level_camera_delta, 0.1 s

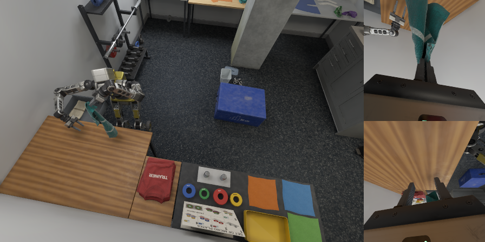R -940 1375 678, 58 77 -25, 15 19 97, 50. L -619 925 642, -77 53 -36, 28 -22 -93, 3. Base. Camera 2361, 2 87 49, 100 -2 0

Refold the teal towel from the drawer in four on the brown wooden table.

R513499502501499485503 L500500500500500500497 B500500500
